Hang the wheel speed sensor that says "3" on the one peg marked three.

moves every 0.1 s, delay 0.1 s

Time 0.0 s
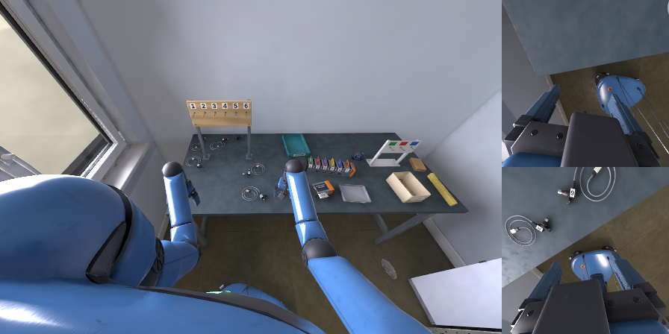C548 R542688359500600500593500463094e547635279 L420688357500600500593500463094e443653285

hold
B501499500
B505495500
B510491500
B514487500
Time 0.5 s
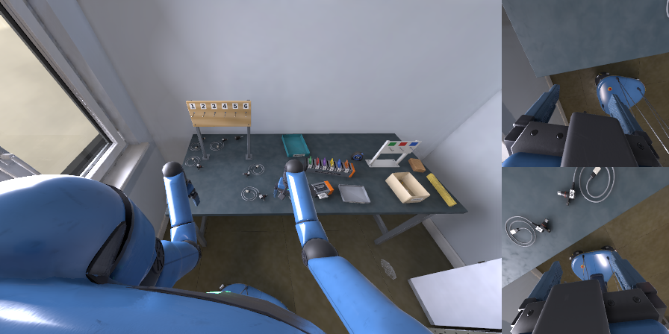C548 R542687359500600500593500463094e549635280 L420688357500600500593500463094e445653285

B518482500
B522478500
B526475500
R501500500 B528473500
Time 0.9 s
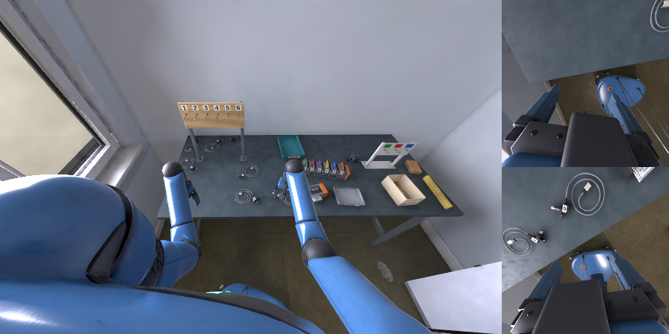C548 R542688359500600500593500463094e548635279 L420688357500600500593500463094e444653285

B530471500
B532469500
B534467500
L501499500 B535467500
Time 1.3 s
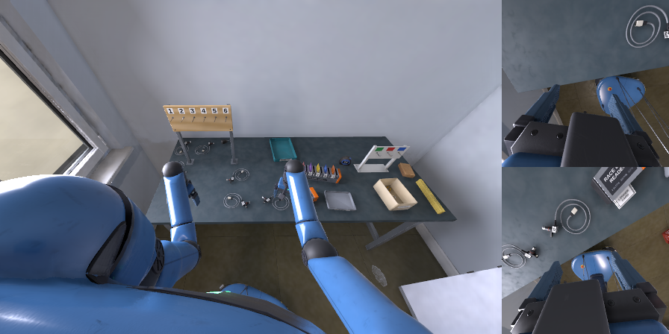C548 R542688359500600500593500463094e548635279 L420688357500600500593500463094e444653285

B534468500
B533468500
B532469500
B529472500
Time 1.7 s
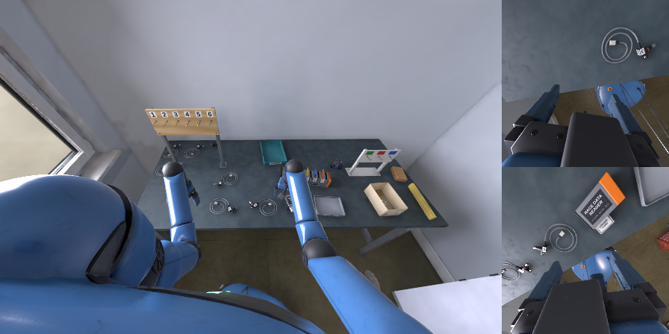C548 R542688359500600500593500463094e547635279 L420687357500600500593500463094e443653284

B526475500
B524477500
B520480500
B516485500
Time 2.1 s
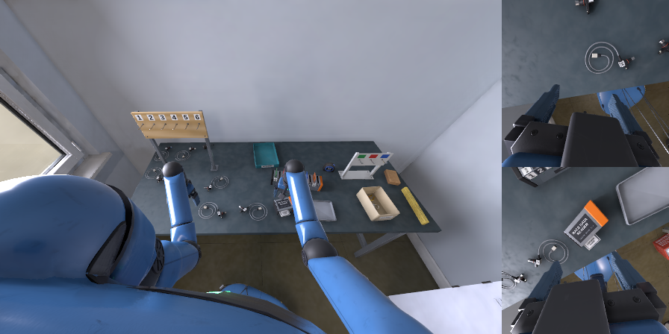C548 R542688359500600500593500463094e547635279 L419687357500600500593500463094e443653284

B511489500
B507493500
hold
hold
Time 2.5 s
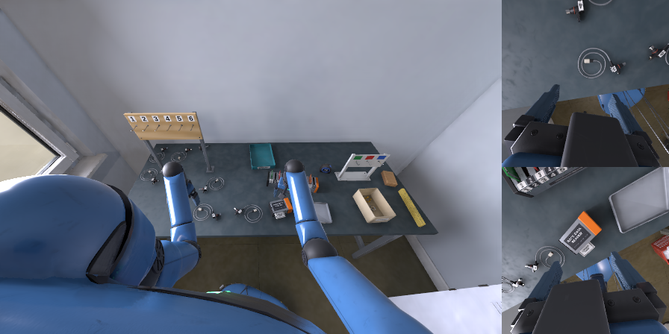C548 R541688359500600500593500463094e547635279 L419687357500600500593500463094e443653284

hold
hold
hold
hold
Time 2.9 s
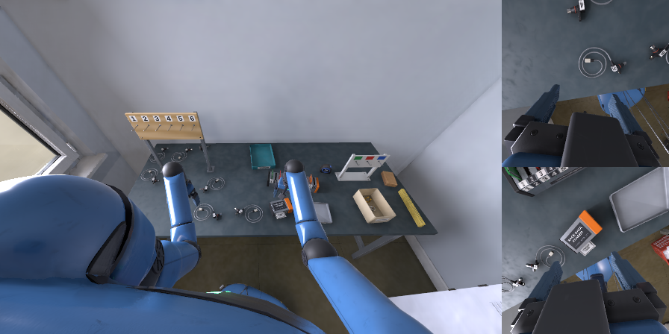C548 R542688359500600500593500463094e548635279 L420688357500600500593500463094e444653285

hold
hold
hold
L511503500499505504460
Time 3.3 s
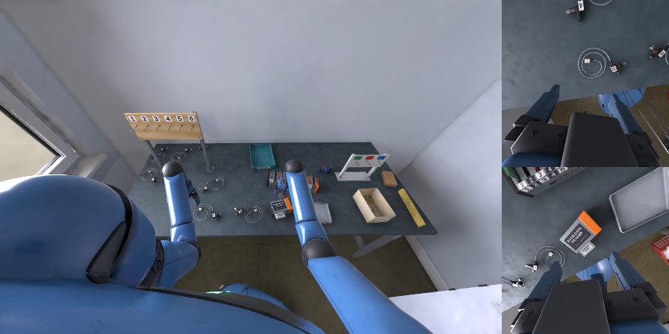C548 R542688359500600500593500463094e547635279 L420687357500600500593500463094e443653285

L525508502499510509460
L539513504497516512460
L548518504495520514460
L550523505493522516472
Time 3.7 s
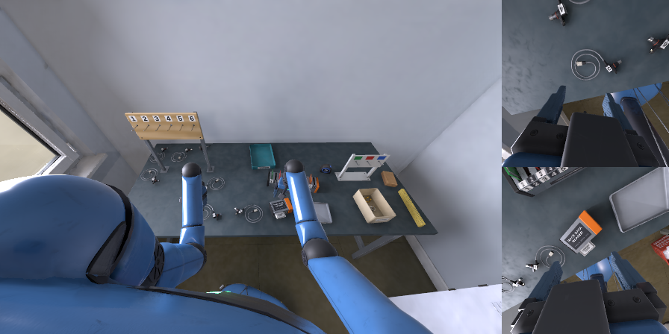C548 R542688359500600500593500463094e547635279 L436693358482598497581513443057e450654282

L548527504491523516500
L541530503490522516500
L532532501488520517500
L520531500485518518500
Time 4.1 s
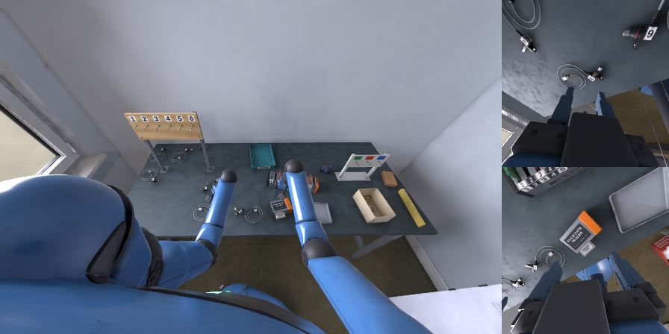C548 R542688359500600500593500463094e547635279 L454707360455589492552520417044e459652287

L509530498483515517500
L502524496483509514500
L497516495484504510500
L496509496488501505500
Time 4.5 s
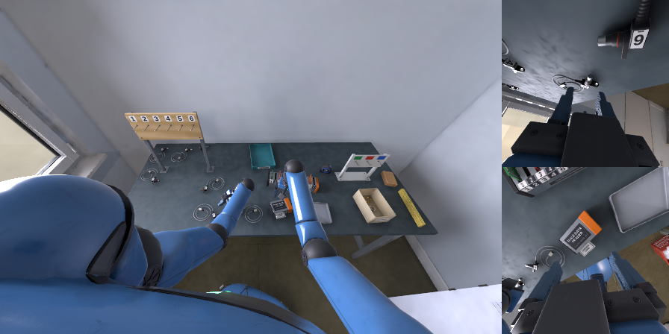C548 R542688359500600500593500463094e547635279 L456717358434572480535506407044e467645301

L498504497492500502500
L499501498496500501500
hold
hold
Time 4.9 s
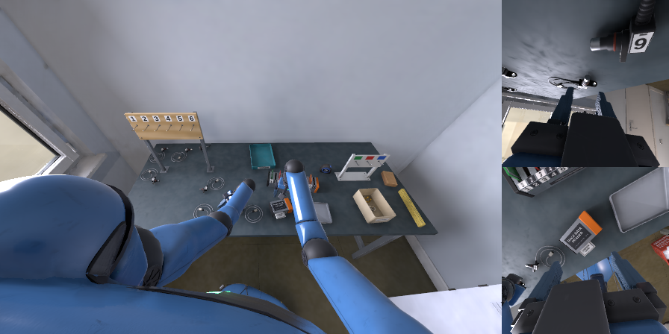C548 R542688359500600500593500463094e547635279 L455719358432569475535500406044e469642306

L497510498500500500486
L494520497
L494519497
L496513499501500499500
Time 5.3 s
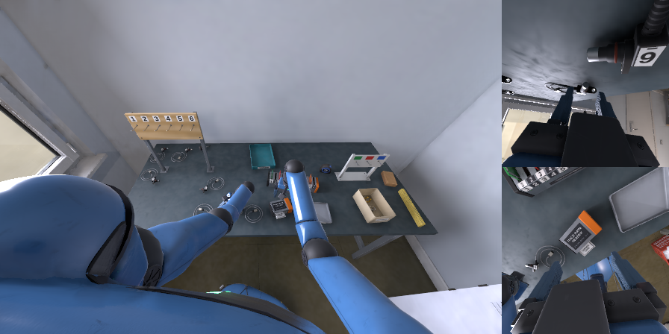C548 R542688359500600500593500463094e547635279 L453725357432569475535500406034e470640310

L497507499
L498503499500500500470
L499501499500500500500
hold
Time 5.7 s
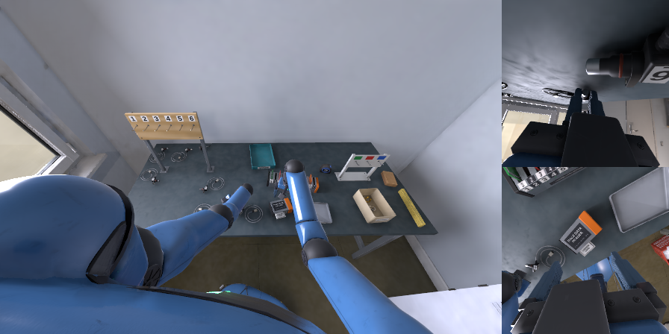C548 R542688359500600500593500463094e547635279 L452727357432569475535500406011e470639311

hold
hold
hold
L500494500501499500500
L499487500504498500500
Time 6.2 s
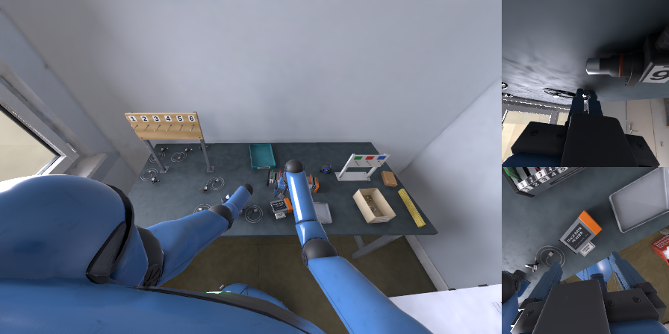C548 R542688359500600500593500463094e547635279 L452726356433570475535501406011e469640309

L498479501509495500500
L498473501513492501500
L497469502516489501500
L494465504520486501500
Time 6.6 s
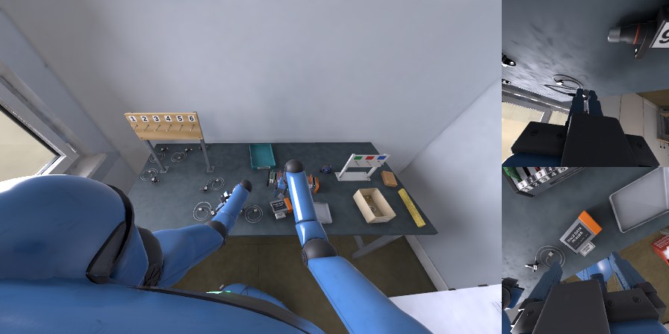C548 R542688359500600500593500463094e547635279 L452715358435574481546518413011e464648297

L492461506523484500500
L489461507524483500500
L487462508525482500500
L485463509525482500500
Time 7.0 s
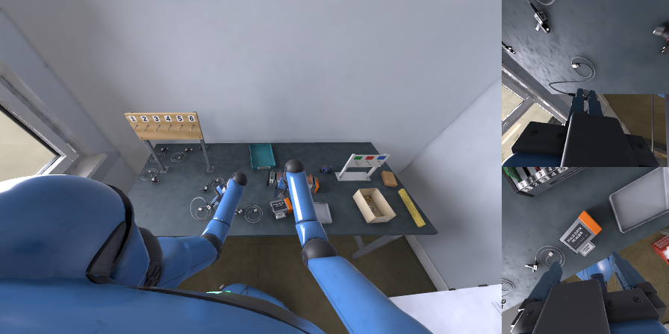C548 R542688359500600500593500463094e547635279 L447698361440580494566545439011e460652288

L483464510525482499500
L482466512525482498500
L480468513524482498500
L479469513524482498500
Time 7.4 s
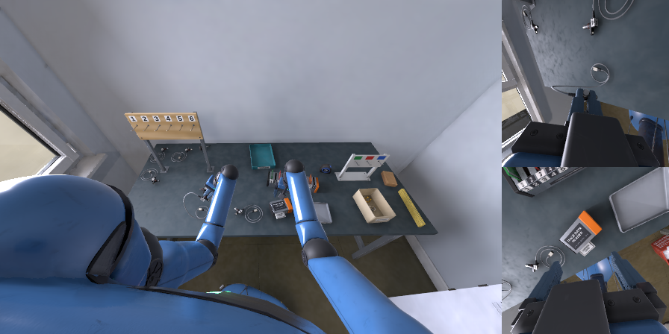C548 R542688359500600500593500463094e547635279 L439683366442581508579558480011e457653285

L478470514524482497500
L476471514524482496500
L475472515525482496500
L475474515524483496500
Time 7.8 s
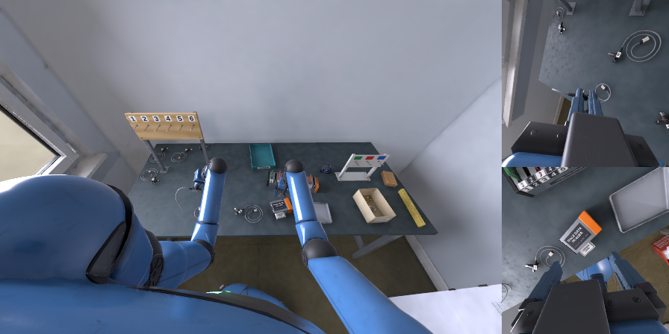C548 R542688359500600500593500463094e547635279 L428670372443579522582552525011e454653285

L475475515524483496500
L474476516525483495500
L473477517525483494500
L473478517524484494500
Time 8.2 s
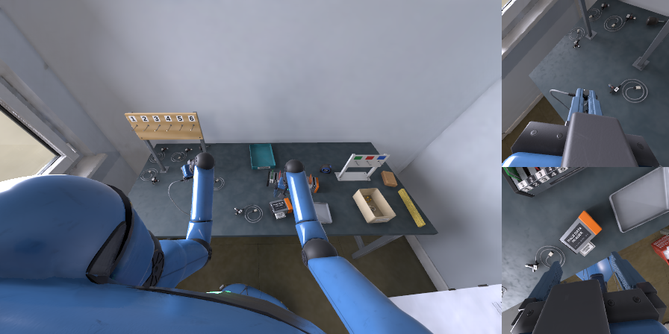C548 R542688359500600500593500463094e547635279 L417659380442573536574528562011e451653287

L473479517525484494500
L473480517525484493500
L473481517525485493500
L474482517525486493500
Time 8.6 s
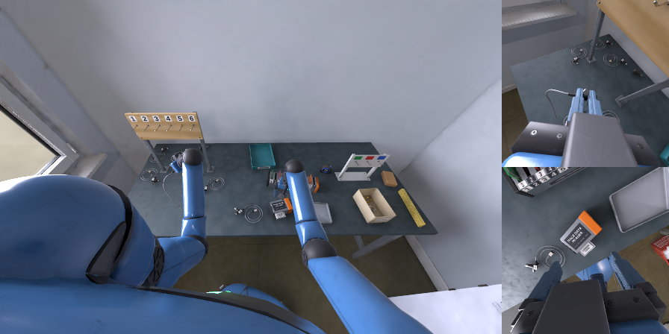C548 R542688359500600500593500463094e547635279 L405650387439564548557493582011e448652290

L475483517526486492500
L475484517526487492500
L475486517526487492500
L477487517527488491500
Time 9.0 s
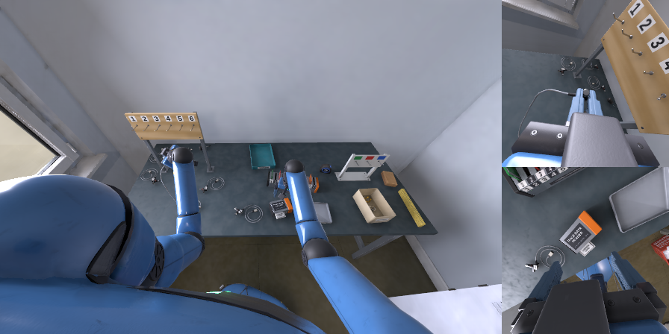C548 R542688359500600500593500463094e547635279 L393643395436551557535453581011e445651292

L479487516527489491500
L480488516527489492500
L482489516527490492500
L484491516528491491500
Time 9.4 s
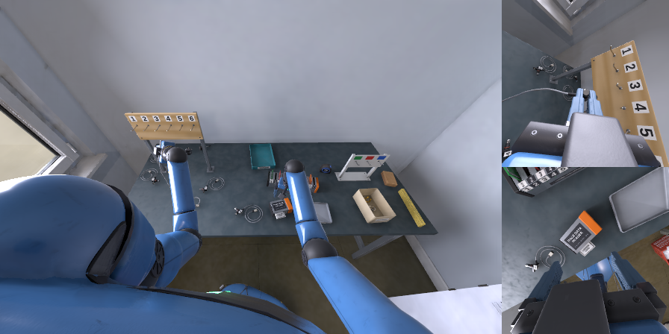C548 R542688359500600500593500463094e547635279 L384638403431534564514420558011e443649294

L486492515527493491500
L489493514522495493500
L491495513515496496500
L494497512508498498500
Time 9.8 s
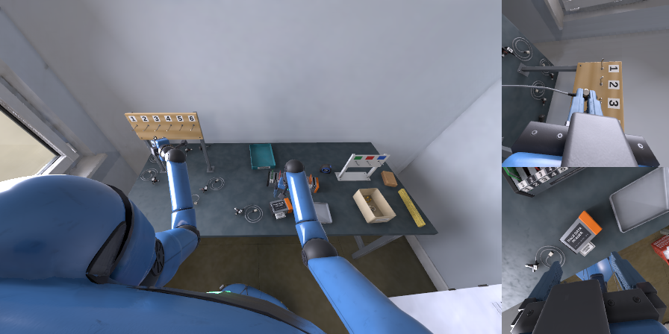C548 R542688359500600500593500463094e547635279 L379635410428520567500404529011e441648297

L497498510
L499499505
hold
hold
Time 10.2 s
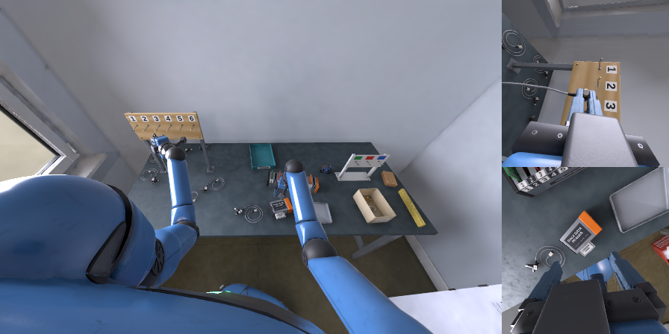C548 R542688359500600500593500463094e547635279 L378635413428519567500404527011e440647299

hold
hold
hold
hold
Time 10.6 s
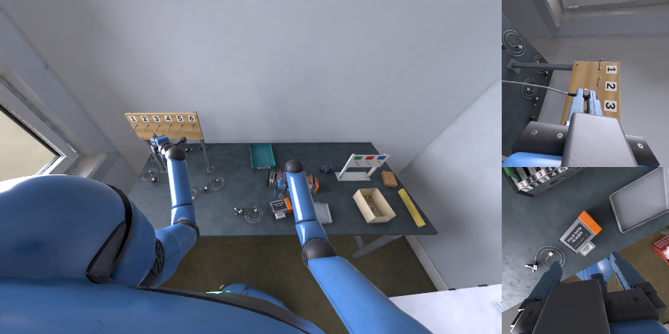C548 R542688359500600500593500463094e547635279 L378635413428519567500404527011e440647299

hold
hold
hold
hold
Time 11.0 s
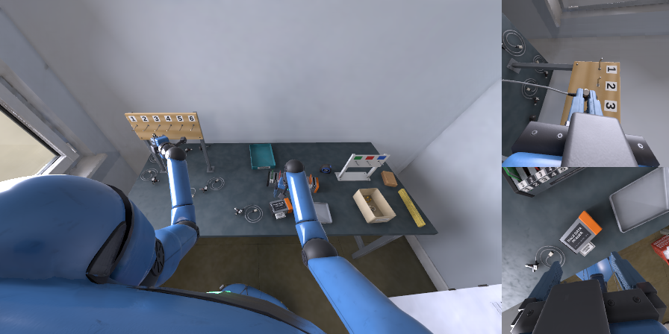C548 R542688359500600500593500463094e547635279 L378635412428519567500404527011e440647299

hold
hold
hold
hold
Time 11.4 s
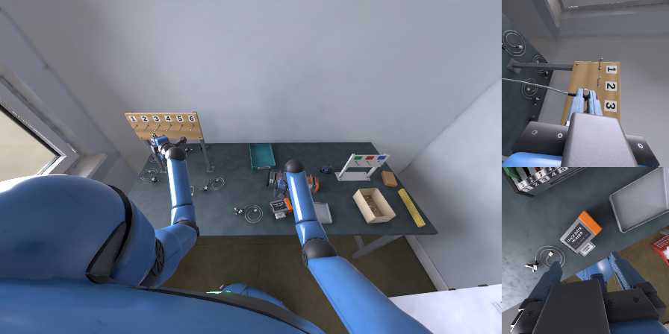C548 R542688359500600500593500463094e547635279 L378635412428519567500404527011e440647299

hold
hold
hold
hold
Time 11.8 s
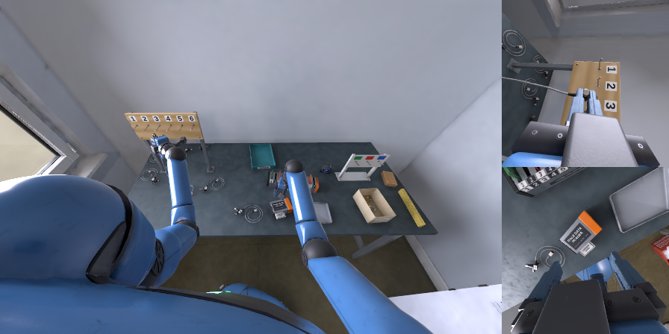C548 R542688359500600500593500463094e547635279 L378635412428519567500404527011e440647299

hold
hold
hold
hold
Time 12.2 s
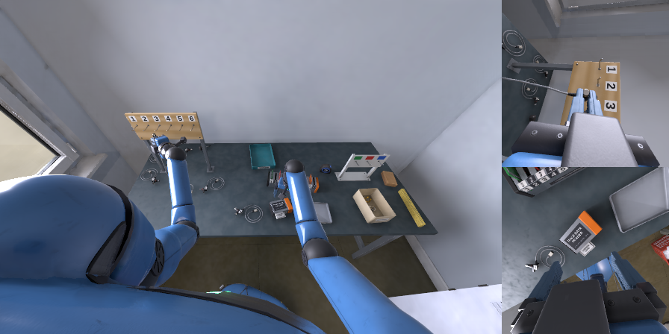C548 R542688359500600500593500463094e547635279 L378635412428519567500404527011e440647299

hold
hold
hold
hold
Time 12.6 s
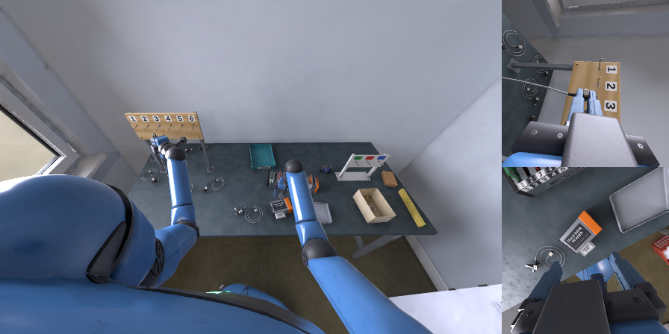C548 R542688359500600500593500463094e547635279 L378635412428519567500404527011e440647299

hold
hold
hold
hold
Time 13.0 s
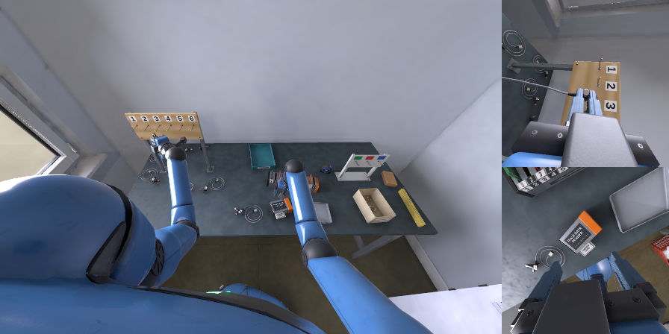C548 R542688359500600500593500463094e547635279 L378635412428519567500404527011e440647299

hold
hold
hold
hold
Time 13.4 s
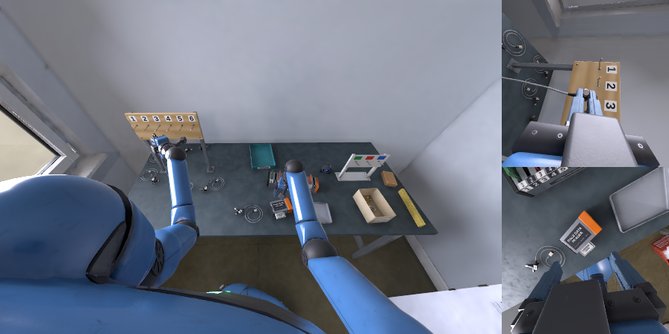C548 R542688359500600500593500463094e547635279 L378635412428519567500404527011e440647299

hold
hold
hold
hold
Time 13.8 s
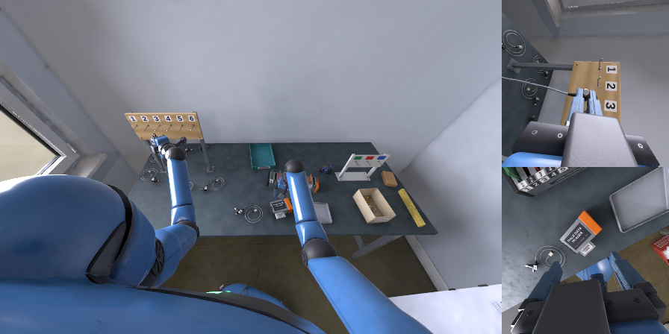C548 R542688359500600500593500463094e547635279 L378635412428519567500404527011e440647299

hold
hold
hold
hold
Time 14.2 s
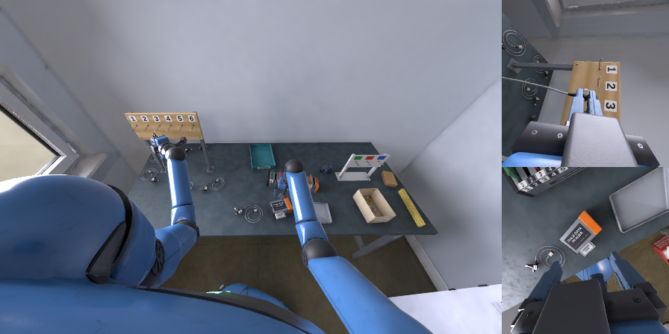C548 R542688359500600500593500463094e547635279 L378635412428519567500404527011e440647299

hold
hold
hold
hold
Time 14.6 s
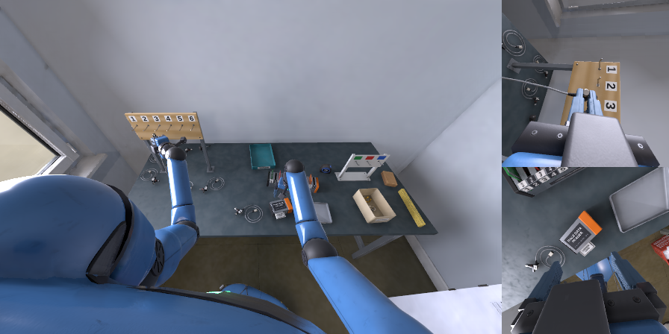C548 R542688359500600500593500463094e547635279 L378635412428519567500404527011e440647299

hold
hold
hold
hold
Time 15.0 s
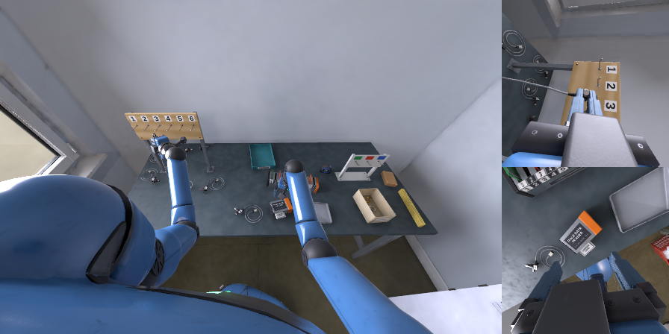C548 R542688359500600500593500463094e547635279 L378635412428519567500404527011e440647299

hold
hold
hold
hold
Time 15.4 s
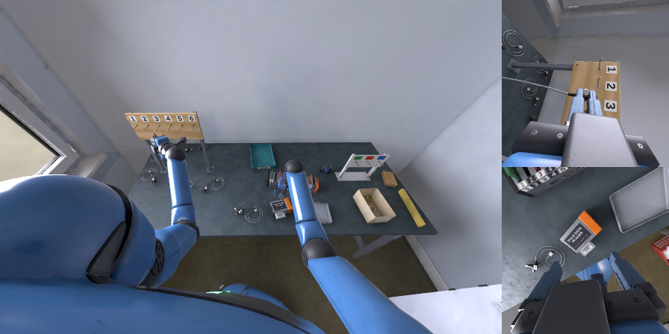C548 R542688359500600500593500463094e547635279 L378635412428519567500404527011e440647299

L500495501498500500500
L501491503496500499500
L501490504495501499500
L501491504495501499500
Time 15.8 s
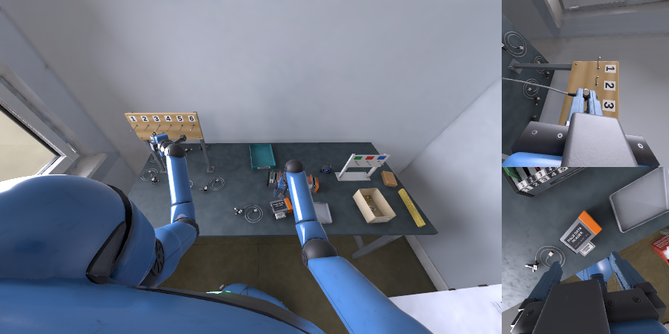C548 R542688359500600500593500463094e547635279 L378632414429523566499405532011e440646302

L501494504496500499500
L501499504496500500500
L500502505
L500502505499500500500
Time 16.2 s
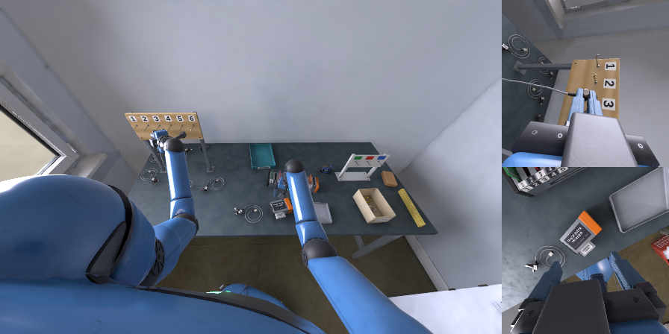C548 R542688359500600500593500463094e547635279 L378631416429527565499407537011e439644305

L500501504
L500502504
L500502504501500500500
L500502505503500500500
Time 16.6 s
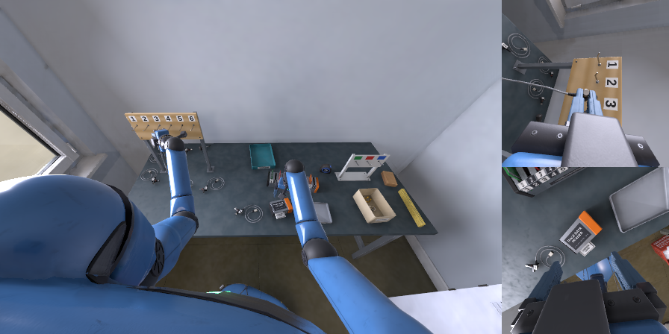C548 R542688359500600500593500463094e547635279 L378632418429527565499407537011e439643307

L500503506506500500500
L500503506508500500500
L500503505510500501500
L500504505513500501500
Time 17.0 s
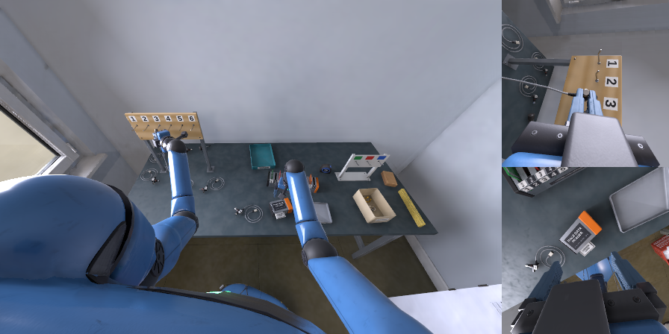C548 R542688359500600500593500463094e547635279 L378634421429519568499403526011e439643306

L500504506515500500500
L500503507515500500500
L500502508513500500500
L500501509510500500500
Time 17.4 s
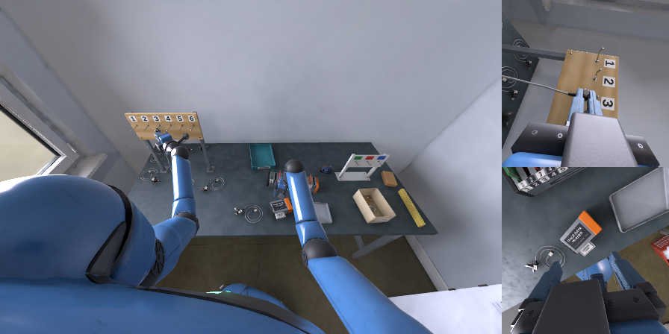C548 R542688359500600500593500463094e547635279 L378635424429504570499400504011e440643306

L500501508506501500500
L500501506503501500500
hold
L500500500
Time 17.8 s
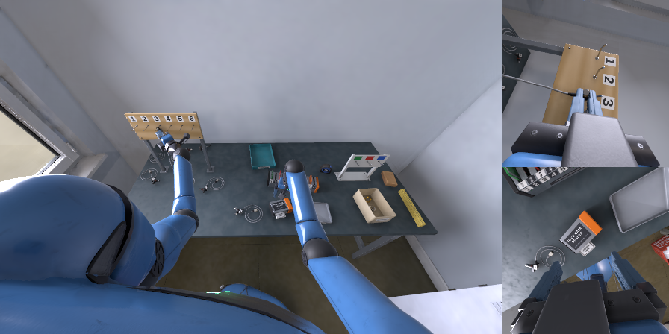C548 R542688359500600500593500463094e547635279 L378636427429500571499400498011e439642308

hold
hold
hold
hold
